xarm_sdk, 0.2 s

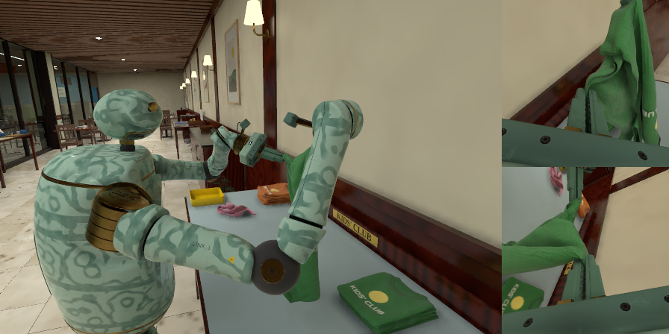R 540 -166 530, 31 87 -39, 27 32 91, 4. L 512 17 470, 74 -62 -26, -64 -54 -55, 3. Base. Camera 167 -831 659, 27 93 -23, 96 -28 -3
right.set_servo_cartesian([540.2, -165.8, 529.7, 113.3, -7.8, 157.2])
right.set_gripper_position(32)
left.set_servo_cartesian([511.6, 16.7, 469.9, -115.2, -53.0, -109.0])
left.set_gripper_position(25)
base.move(0.0, 0.0, 0.0)

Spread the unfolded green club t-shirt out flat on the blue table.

right.set_servo_cartesian([537.9, -157.5, 515.4, 111.7, -11.6, 155.9])
right.set_gripper_position(47)
left.set_servo_cartesian([509.8, 35.2, 511.6, -118.7, -45.9, -105.6])
left.set_gripper_position(45)
